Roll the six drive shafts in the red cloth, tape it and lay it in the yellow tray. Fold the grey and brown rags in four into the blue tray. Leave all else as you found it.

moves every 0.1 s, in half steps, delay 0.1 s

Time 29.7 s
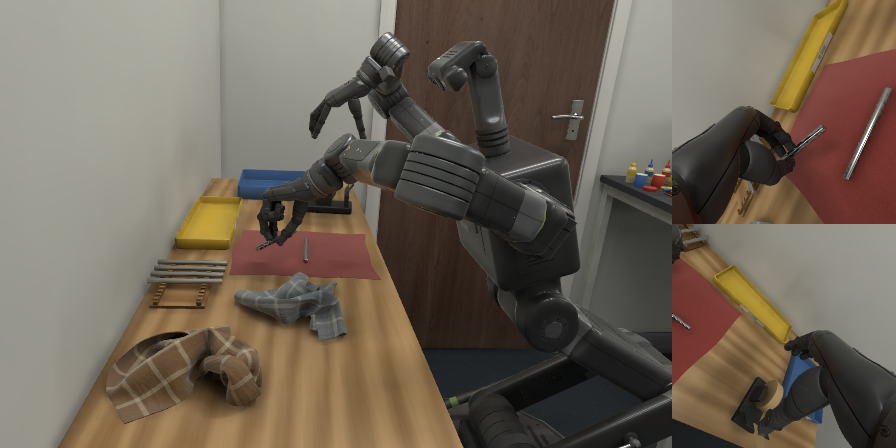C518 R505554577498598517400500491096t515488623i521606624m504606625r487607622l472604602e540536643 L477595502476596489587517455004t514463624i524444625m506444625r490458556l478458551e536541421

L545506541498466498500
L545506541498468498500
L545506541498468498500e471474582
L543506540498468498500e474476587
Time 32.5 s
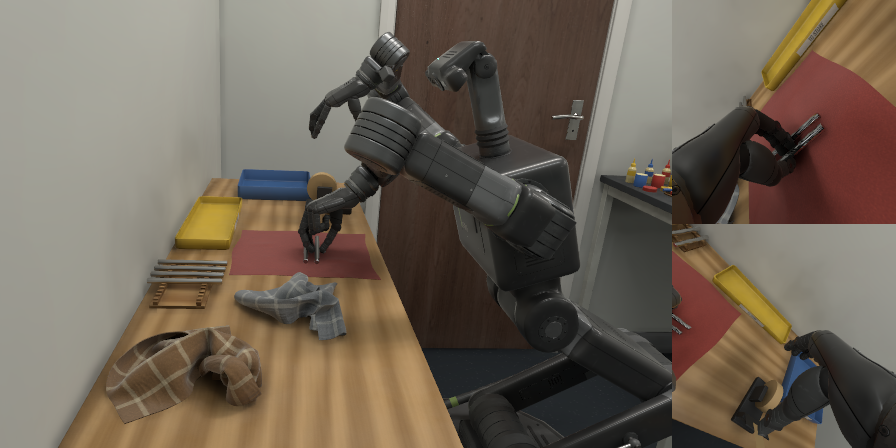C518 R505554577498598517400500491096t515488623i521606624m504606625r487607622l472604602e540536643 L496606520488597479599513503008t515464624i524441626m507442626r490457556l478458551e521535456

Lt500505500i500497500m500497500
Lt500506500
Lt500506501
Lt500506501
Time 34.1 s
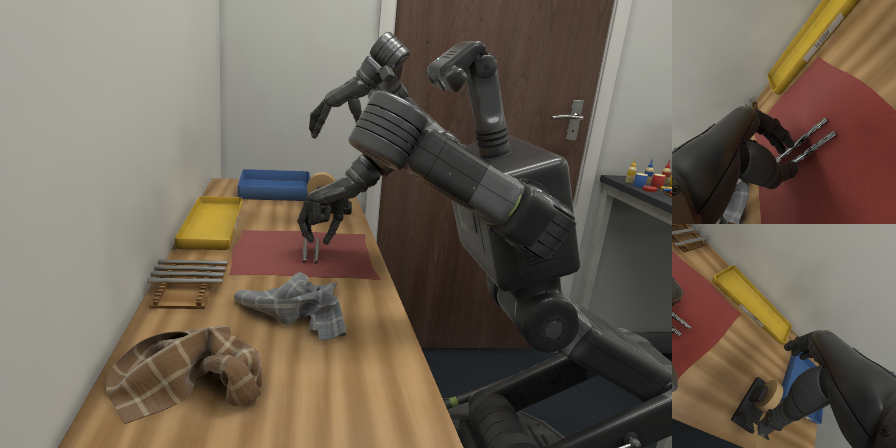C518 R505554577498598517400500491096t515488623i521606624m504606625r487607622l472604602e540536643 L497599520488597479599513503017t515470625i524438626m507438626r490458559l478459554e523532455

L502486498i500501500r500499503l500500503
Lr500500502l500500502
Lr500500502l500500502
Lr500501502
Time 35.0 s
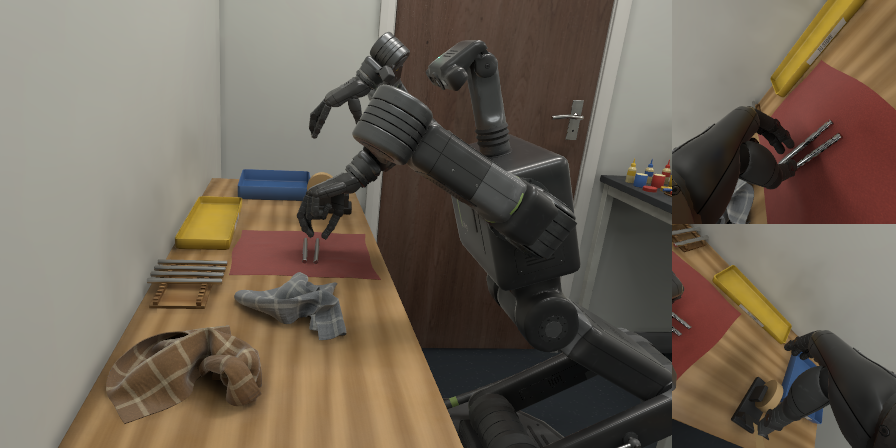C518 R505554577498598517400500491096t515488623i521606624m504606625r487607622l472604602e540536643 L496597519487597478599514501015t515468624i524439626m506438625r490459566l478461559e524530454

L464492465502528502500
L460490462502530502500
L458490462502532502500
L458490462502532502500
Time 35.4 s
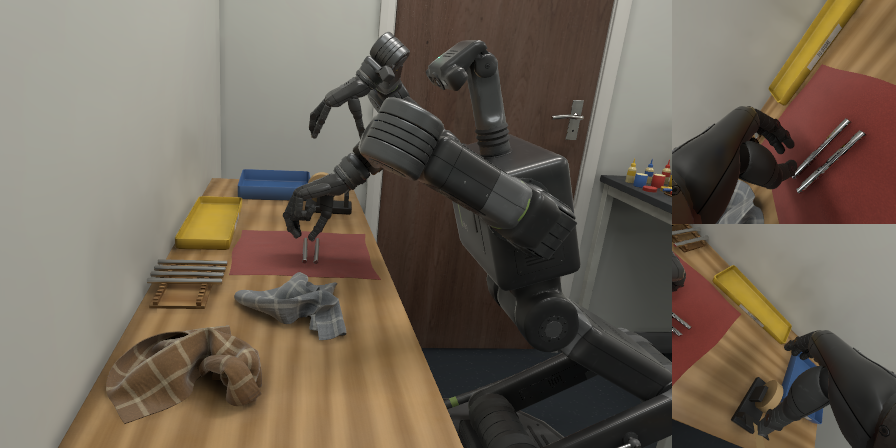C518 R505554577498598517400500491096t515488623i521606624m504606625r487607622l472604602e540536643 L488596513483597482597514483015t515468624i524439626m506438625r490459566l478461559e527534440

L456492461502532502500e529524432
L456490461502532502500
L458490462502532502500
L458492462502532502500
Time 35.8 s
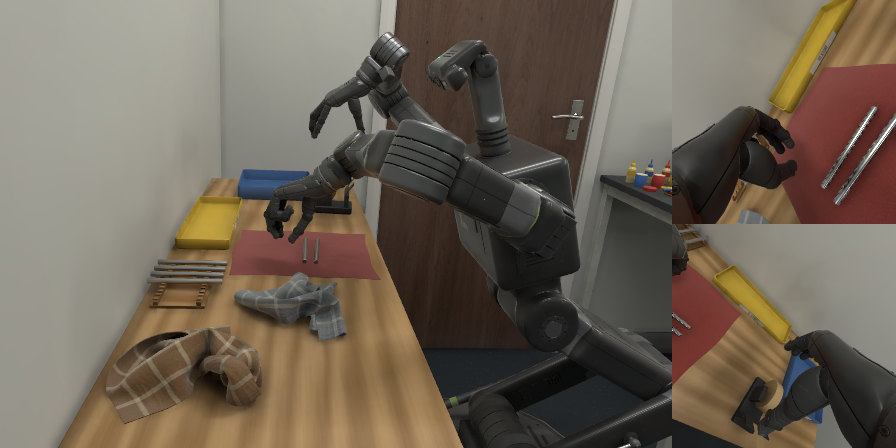C518 R505554577498598517400500491096t515488623i521606624m504606625r487607622l472604602e540536643 L479595506478597487591516461015t515468624i524439626m506438625r490459566l478461559e533539426

L456492461502532502500
L456490461502532502500
L456490461502532502500
L458490462502534502500
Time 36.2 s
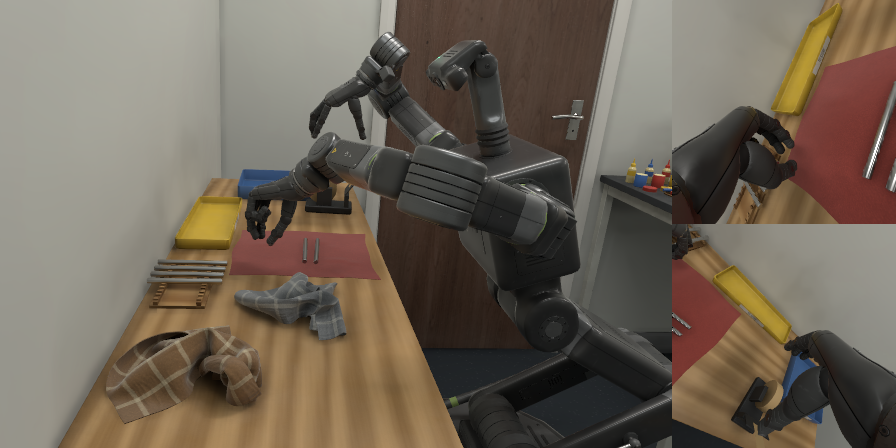C518 R505554577498598517400500491096t515488623i521606624m504606625r487607622l472604602e540536643 L470593498475597494579517441015t515468624i524439626m506438625r490459566l478461559e538545417

L458490462501534504500e507520485
L456490461501532504500
L455492459501532504500
L459494460500532502500
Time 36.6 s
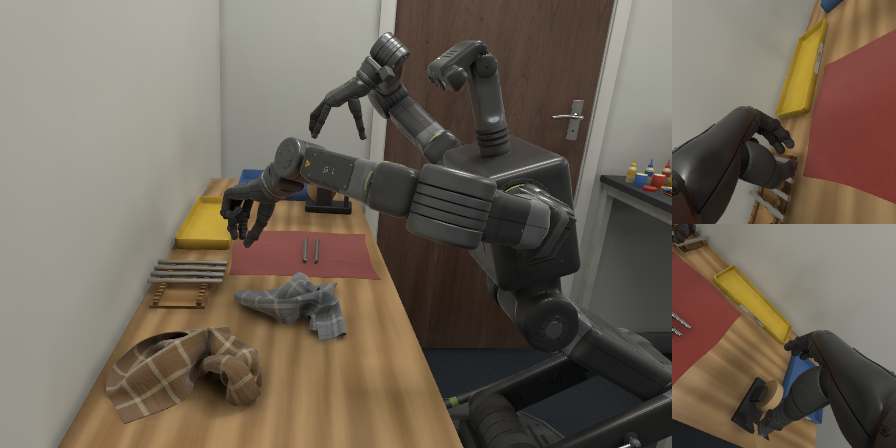C518 R505554577498598517400500491096t515488623i521606624m504606625r487607622l472604602e540536643 L460592490472596501563519425015t515468624i524439626m506438625r490459566l478461559e540549413

L461498460500534502500
L464504461502534502500
L467510459504532503500
L467510457504532503500
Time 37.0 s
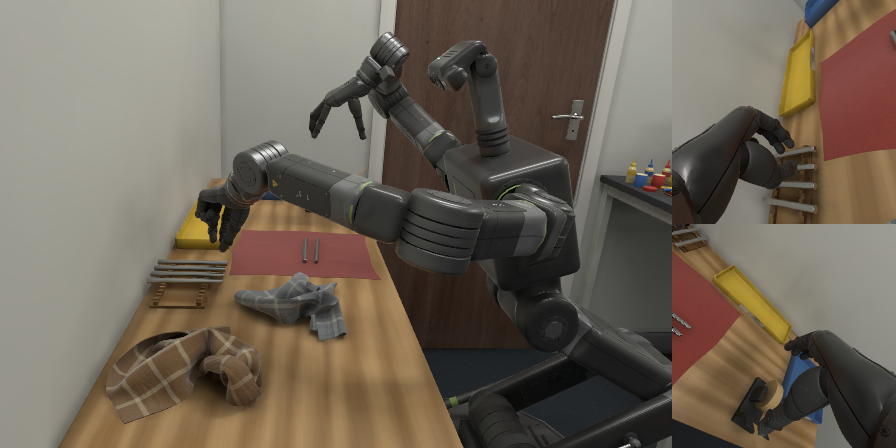C518 R505554577498598517400500491096t515488623i521606624m504606625r487607622l472604602e540536643 L451592482472596509544520412015t515468624i524439626m506438625r490459566l478461559e537558413

L469510456502532502500
L469512458502534502500
L469514458502532502500
L471514460502530500500
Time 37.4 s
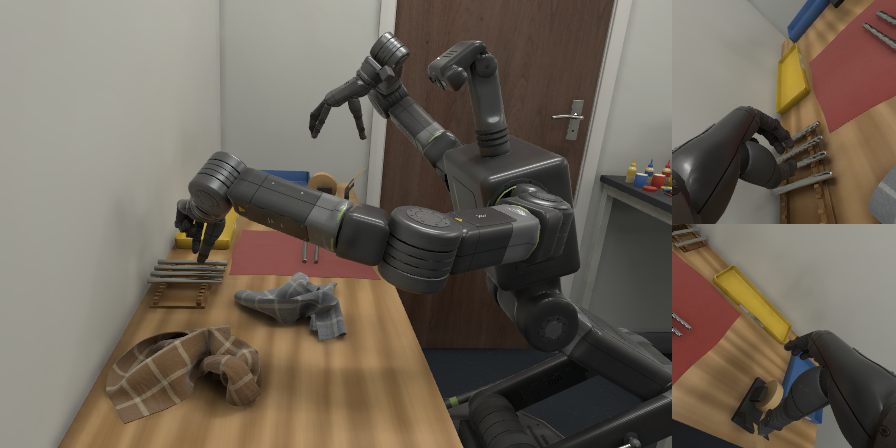C518 R505554576498598517400500491096t515488623i521606624m504606625r487607622l472604602e540536643 L445594473474595517522523405015t515468624i524439626m506438625r490459566l478461559e532565418

L478516467502524500500
L486518479502518502500
L492522486502510502500
L497522493
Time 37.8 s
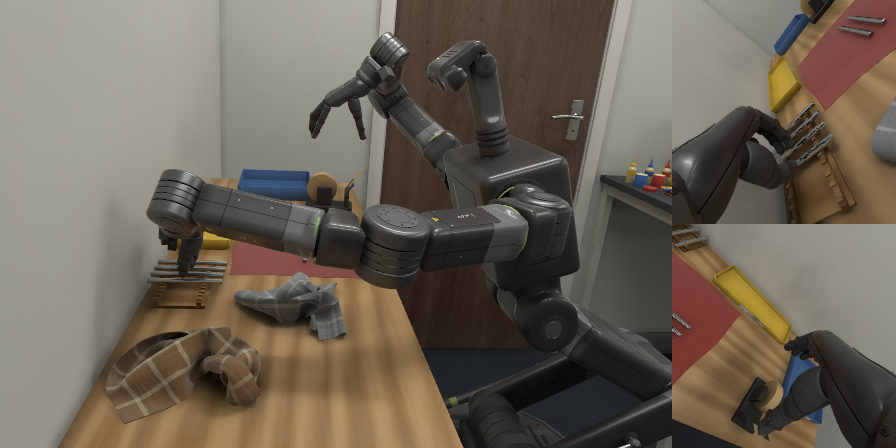C518 R505554577498598517400500491096t515488623i521606624m504606625r487607622l472604602e540536643 L440598467478595524504525403015t515468624i524439626m506438625r490459566l478461559e524568428

L500520498498500500500
L502516498
L502512500e500500502
L502508500
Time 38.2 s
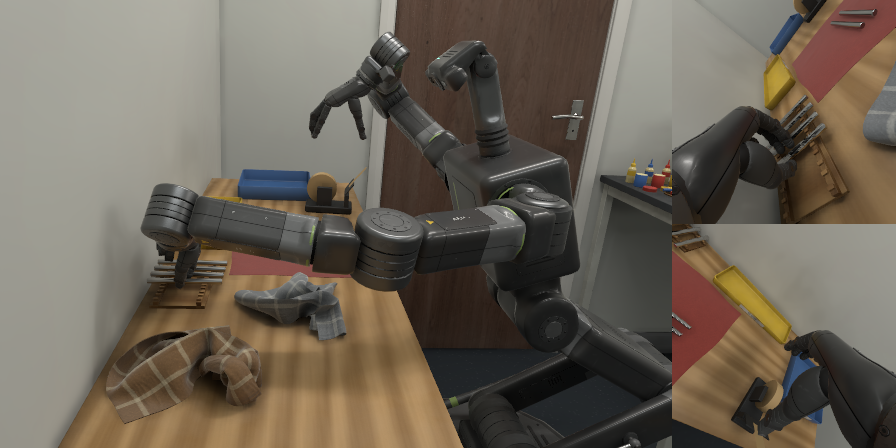C518 R505554576498598517400500491096t515488623i521606624m504606625r487607622l472604602e540536643 L439603466478595524503525403015t515468624i524439626m506438625r490459566l478461559e523570429

L502502498
hold
L502502500t500501501
hold
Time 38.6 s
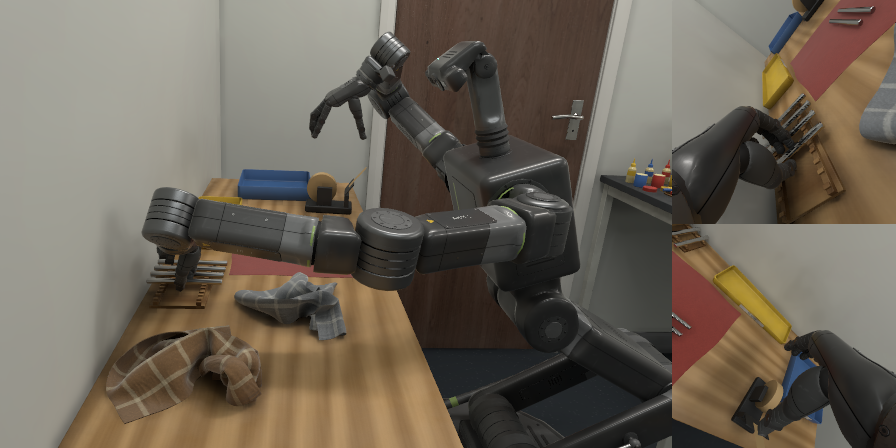C518 R505554577498598517400500491096t515488623i521606624m504606625r487607622l472604602e540536643 L439604466478595524503525403014t515467624i524439626m506438625r490459566l478461559e523570429

hold
Lt500502501
Lt500496500i500506500m500504500
Lt500495500
Lt500495500i499502499m500504500
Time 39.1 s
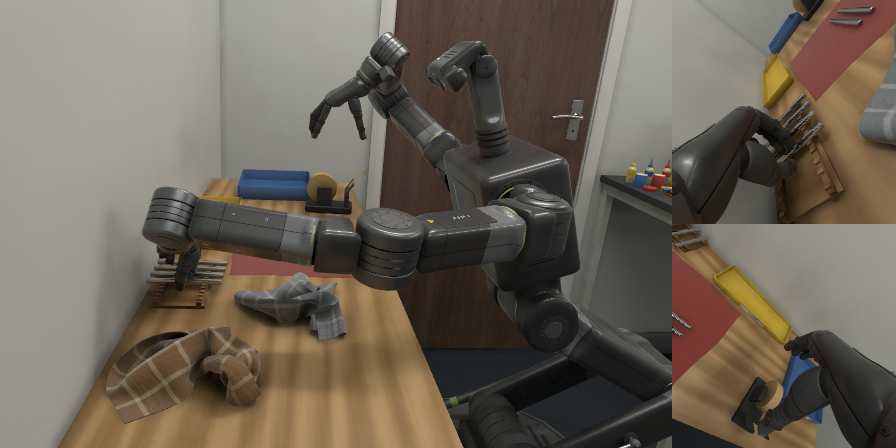C518 R505554577498598517400500491096t515488623i521606624m504606625r487607622l472604602e540536643 L439604466478595524503525403011t515466624i525440626m506440625r490459566l478461559e523570429

Lt501495500i499500499m500505500
Lt501497498i499506498m500501499
Lt502491497i499510498m500504498r500500497l501500498
Lt502485494i498513497m500507496
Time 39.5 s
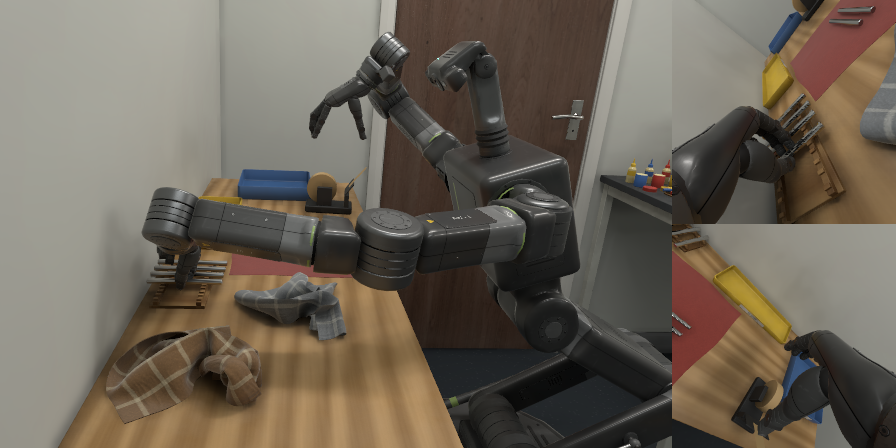C518 R505554577498598517400500491096t515488623i521606624m504606625r487607622l472604602e540536643 L439604466478595524503525403007t515463624i524441626m506442625r490459566l478461559e523570429

Lt502484494r500500497l501500497
Lt502484494r500500497
Lm499507497r500500497l501500498
Lr500500497l500500498
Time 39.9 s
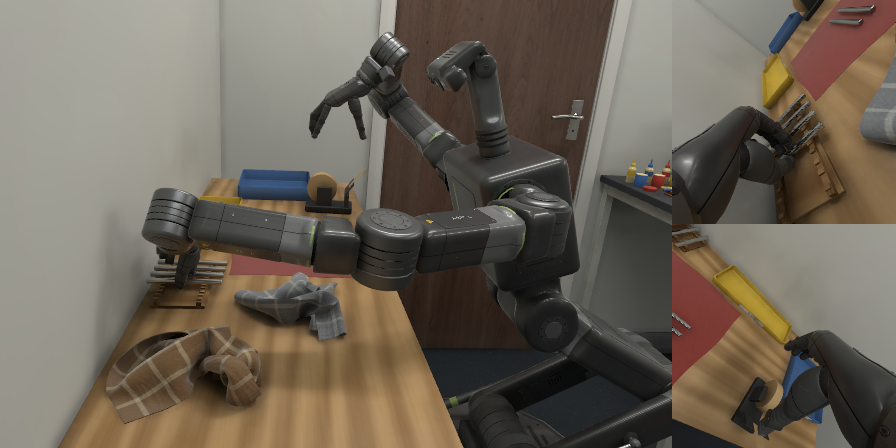C518 R505554577498598517400500491096t515488623i521606624m504606625r487607622l472604602e540536643 L439604466478595524503525403004t515462624i524442626m506442625r490460562l479460556e523570429

Lr500500497l500500498
hold
L502498498r500499497l500499498
L502494498
L504484499
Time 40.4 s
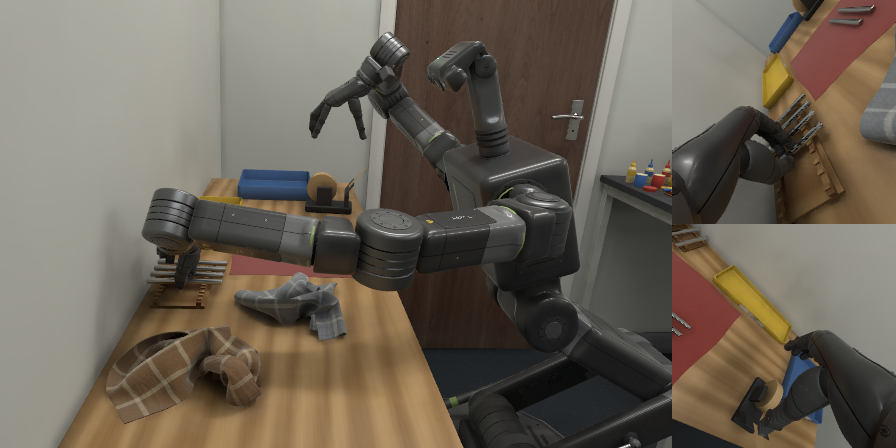C518 R505554577498598517400500491096t515488623i521606624m504606625r487607622l472604602e540536643 L439604466478595524503525403004t515462624i524442626m506442625r490460559l479460553e523570429

L504474501t501487495i498510496m500506497r500499498l500499498
L509462506t501490497i498509497m500504498
L514456513500498500500i498508497l500499499
L519456520500494500500t503488496m500505498r499498499
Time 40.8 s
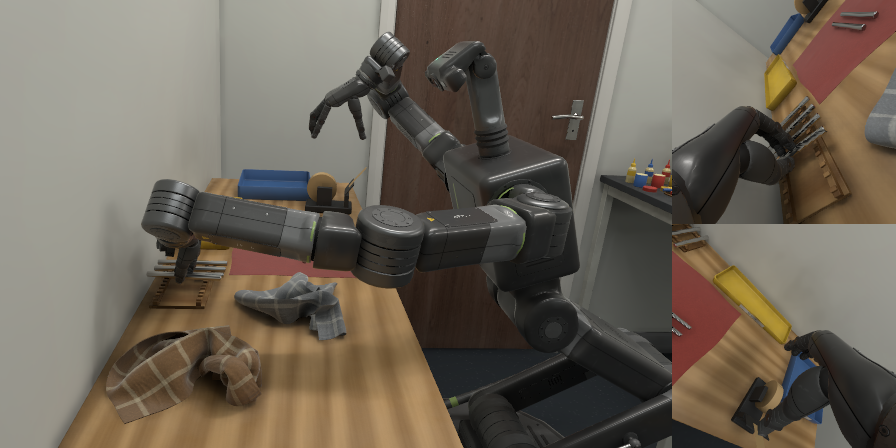C518 R505554576498598517400500491096t515488623i521606624m504606625r487607622l472604602e540536643 L439600466478595524503525403005t513463624i524444626m506442625r490458556l478459551e523568428

L523462529500486500500t503485495m500506497
L530472536498478500500t504483494i498508497m500507497
L533484541496472499500e539482454
L536490545498468500500i498509497e538478458
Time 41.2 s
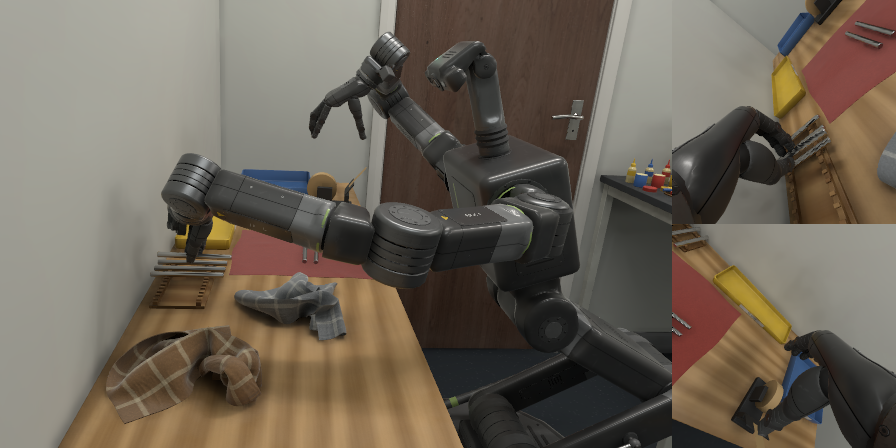C518 R505554577498598517400500491096t515488623i521606624m504606625r487607622l472604602e540536643 L443593471476595520512524404005t513463624i524444626m506442625r490457556l478458551e529565421

L536492547498466500500e534472468
L536492547498466500500
L534492547498468500500
L536494547498468498500
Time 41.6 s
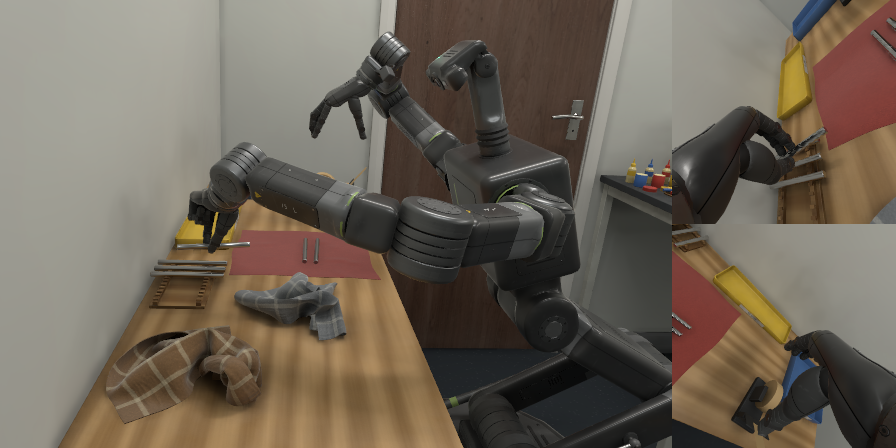C518 R505554576498598517400500491096t515488623i521606624m504606625r487607622l472604602e540536643 L450591481472595512535521409005t514463624i524444626m507442625r490457556l478458551e536559414

L540496546498466498500
L545498541498466498500
L550502540500466498500
L552504538500466498500
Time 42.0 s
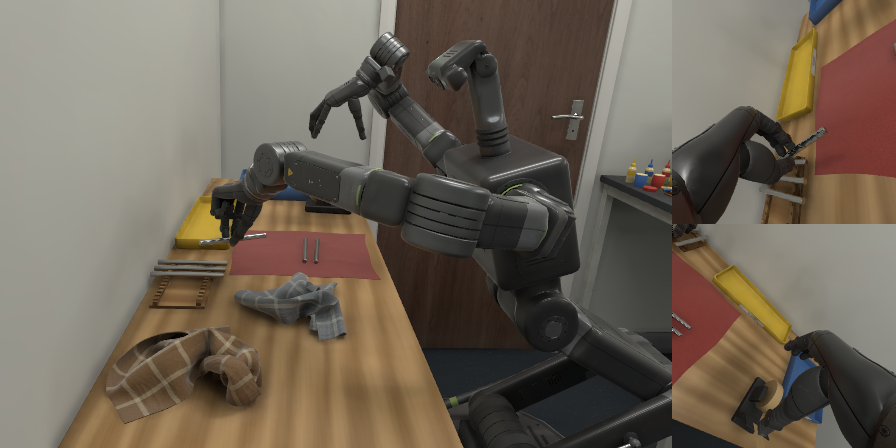C518 R505554577498598517400500491096t515488623i521606624m504606625r487607622l472604602e540536643 L458591490471596503556519419004t514463624i524444626m507442625r490457556l478458551e540550413

L554506536498466498500e503454519
L554506536498466498500
L554506536500466498500
L554508536500466498500
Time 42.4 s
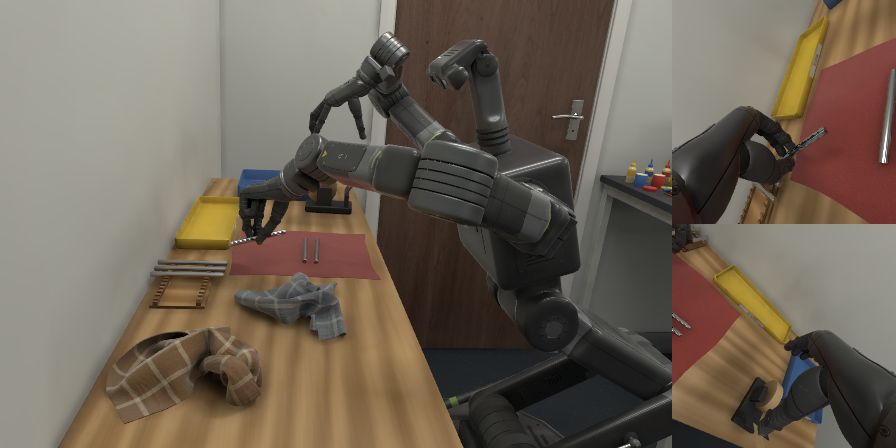C518 R505554577498598517400500491096t515488623i521606624m504606625r487607622l472604602e540535643 L469593497473596496573518434004t514463624i524444626m507442625r490457556l478458551e541541416

L552506536500466498500
L552504536500466498500e476468553
L552504536498466498500
L554506536499466496500
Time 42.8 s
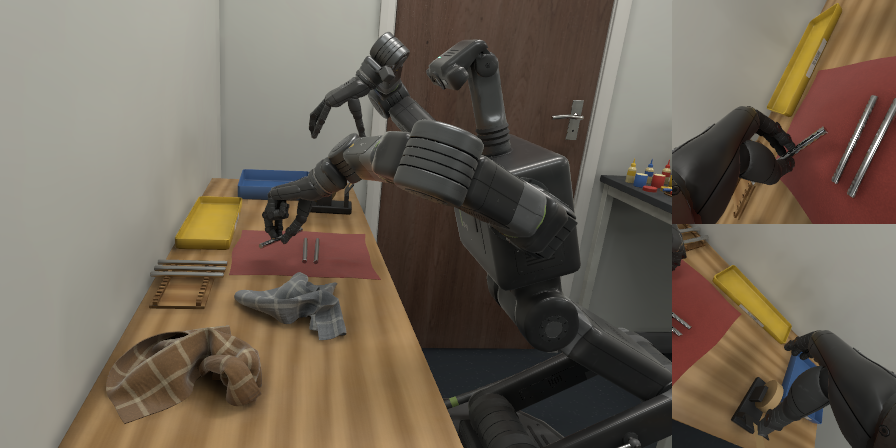C518 R505554577498598517400500491096t515488623i521606624m504606625r487607622l472604602e540536643 L480595505475596490587517454004t514463624i524444626m507442625r490457556l478458551e536536424

L556506539501466496500
L556508537500466498500
L553508534498466498500e477472583
L553508534498466498500e481472590
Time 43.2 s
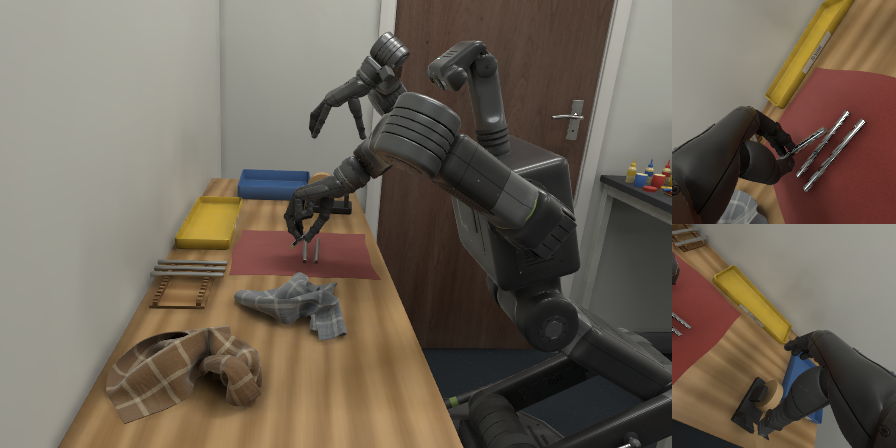C518 R505554577498598517400500491096t515488623i521606624m504606625r487607622l472604602e540536643 L491596512480597484596516476004t514463624i524444626m507442625r490457556l478458551e531530438

L549508533498468498500
L542512526498474498500t505483494
L529516518500482498500
L519520510500490498500
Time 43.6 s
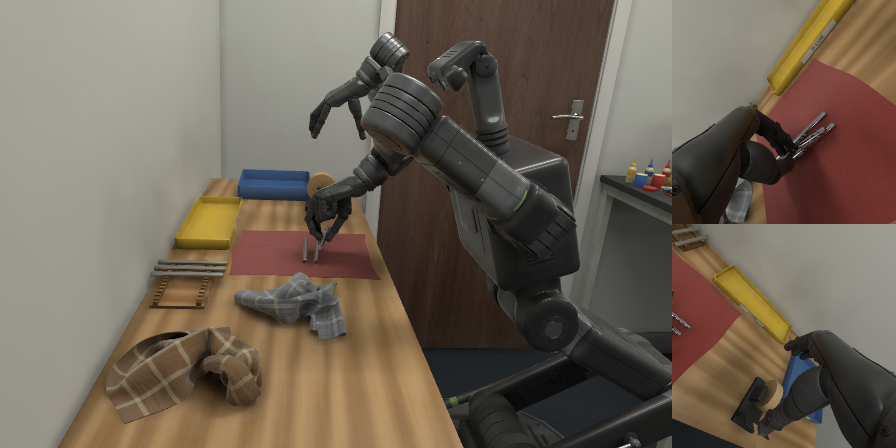C518 R505554577498598517400500491096t515488623i521606624m504606625r487607622l472604602e540536643 L501599519486597479599514498004t514463624i524444626m507442625r490457556l478458551e527526455

L508524503
L502524500
L498518498
L496510497
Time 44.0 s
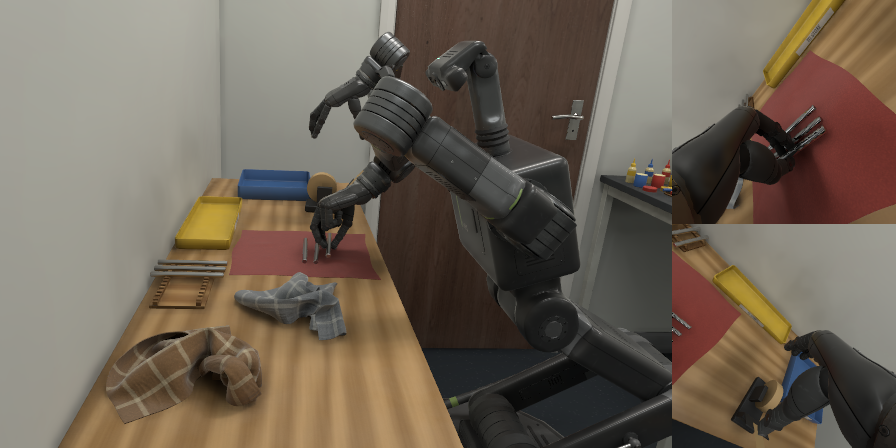C518 R505554577498598517400500491096t515488623i521606624m504606625r487607622l472604602e540536643 L503604521488597478599513503004t515462624i524443626m507442625r490457556l478458551e524528460

L492504499
L490500498
L489498496t502483494i498511496m499508497
L491498496
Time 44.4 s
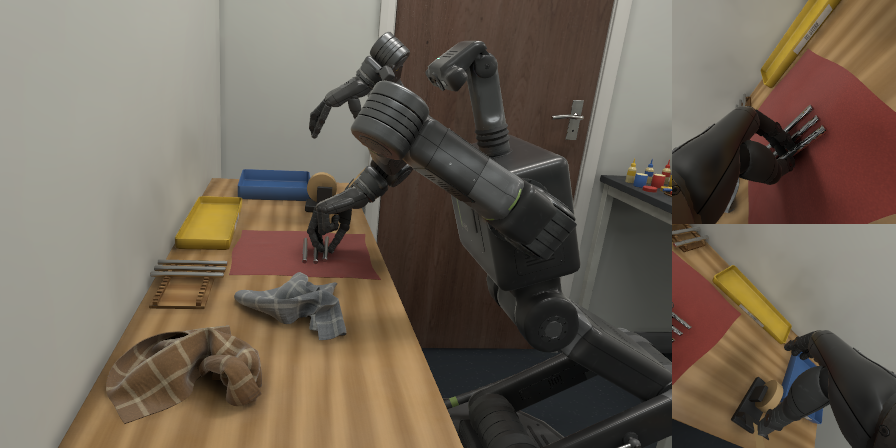C518 R505554577498598517400500491096t515488623i521606624m504606625r487607622l472604602e540536643 L501606521488597478599513503004t515462624i524443626m507442625r490457556l478458551e524529460

L492498497
hold
hold
hold
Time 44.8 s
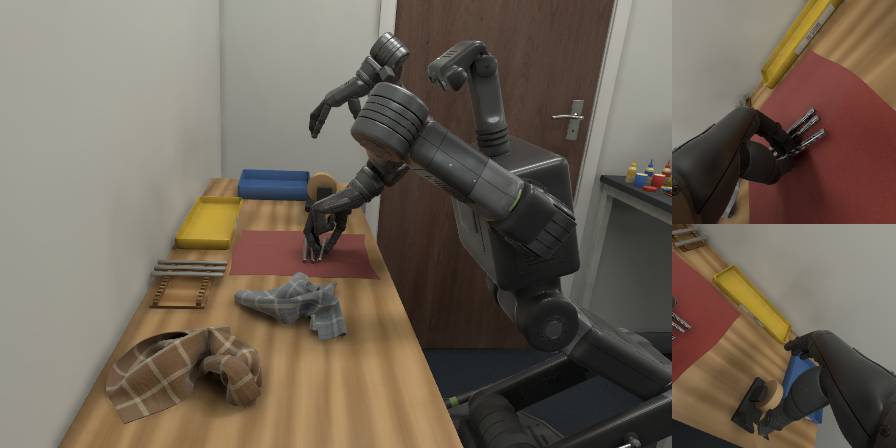C518 R505554577498598517400500491096t515488623i521606624m504606625r487607622l472604602e540536643 L499606520488597478599513503004t513463624i525445626m506442625r490457556l478458551e524530459

Lt503484495i497509497m500507497r500501501l500500501
Lt503493497i498503498m500502498r500502504
Lt502502500i500496500m500498500r500502507l501501504
Lt502505500i500493500m500496500r500502508l501502505
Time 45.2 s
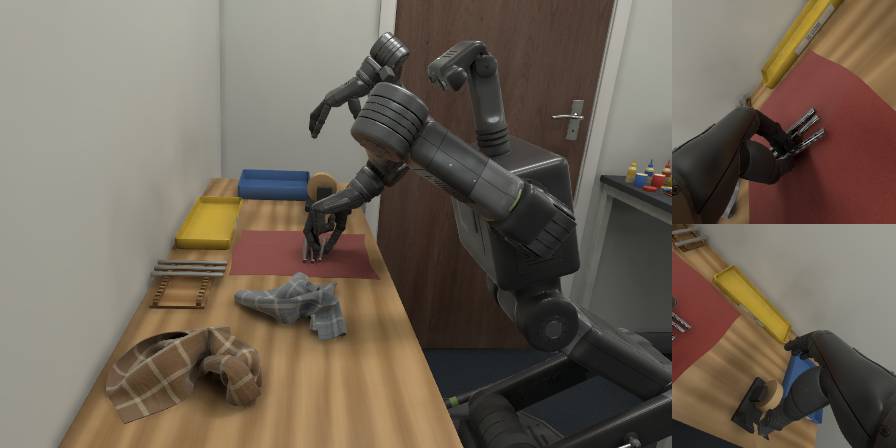C518 R505554577498598517400500491096t515488623i521606624m504606625r487607622l472604602e540536643 L499606520488597478599513502005t513463624i524444626m507442625r490458558l478458552e524530459

Lt502506500i500494499m500496500
Lm500497500r500501503
Lt501505501i500499500m500499500r500500502l500500502
hold
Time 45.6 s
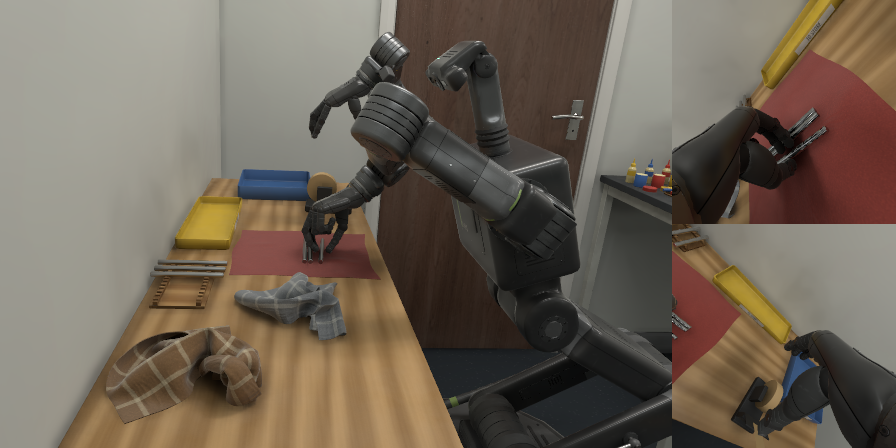C518 R505554577498598517400500491096t515488623i521606624m504606625r487607622l472604602e540536643 L499606520488597478599513502015t515467624i524437625m506438625r490460565l478460557e524530459

Li500501500l500500502
Li500501500
hold
hold
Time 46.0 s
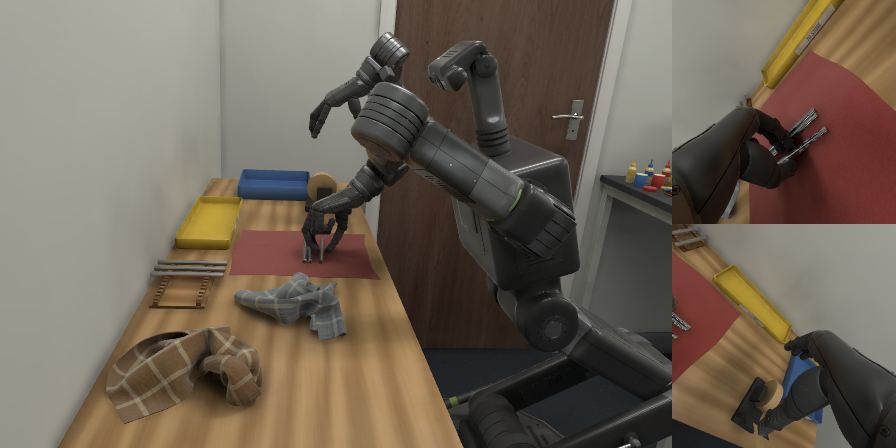C518 R505554577498598517400500491096t515488623i521606624m504606625r487607622l472604602e540536643 L499605520488597478599513503015t515468624i524438625m506438625r490460566l478460559e524530459

L502496498l501501501
L502490498
L502480498
L502472498t500499500e513482498
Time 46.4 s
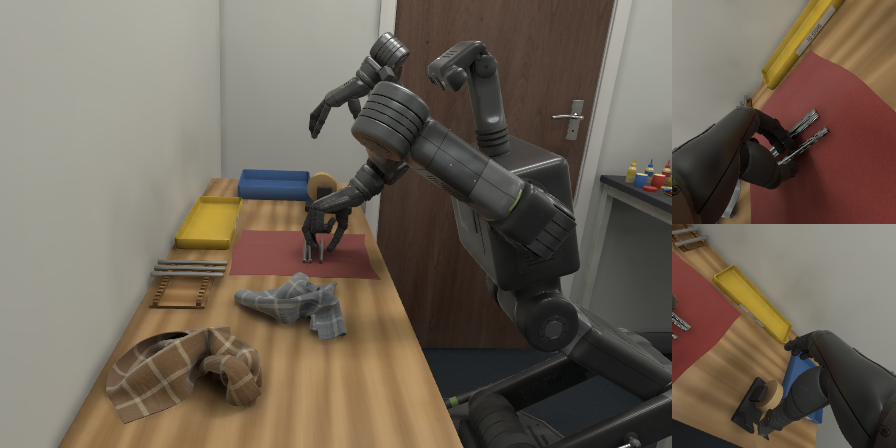C518 R505554577498598517400500491096t515488623i521606624m504606625r487607622l472604602e540536643 L499604520488597478599513502017t516470625i524438625m506438625r490460566l479461560e524529459

L502468498
L502470498t499498500
L502476498
L502484498
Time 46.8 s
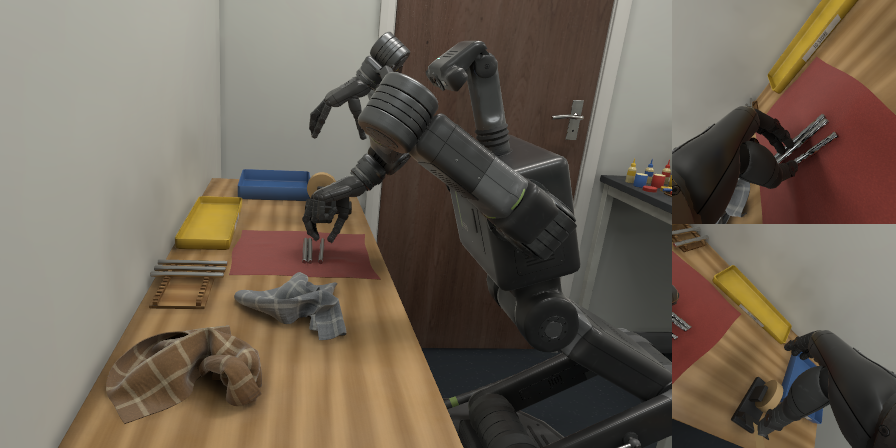C518 R505554577498598517400500491096t515488623i521606624m504606625r487607622l472604602e540536643 L499599520488597478599513502016t515469625i524438625m506438625r490460566l479461560e526526458

hold
hold
hold
L495496495500504502500
L488494490500510502500
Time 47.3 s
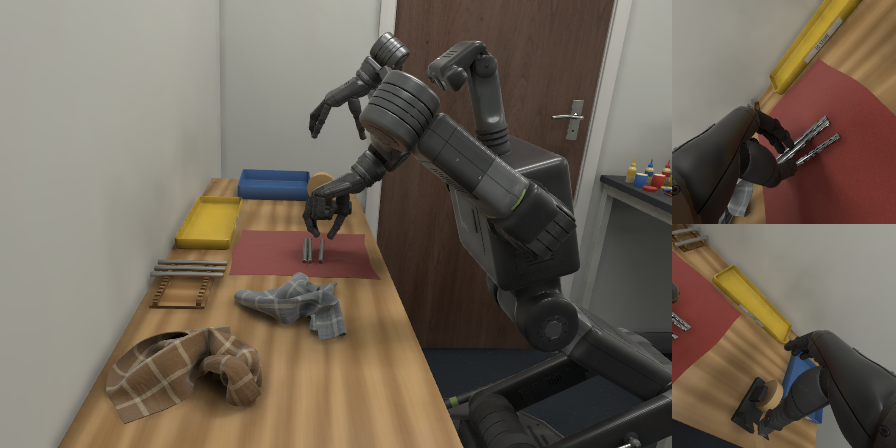C518 R505554577498598517400500491096t515488623i521606624m504606625r487607622l472604602e540536643 L499597520488597478599513502015t515468625i524438625m506438625r490460566l479461560e527525457

L475494481502518500500
L466494475502524500500
L459492470502528502500
L455492467502532502500
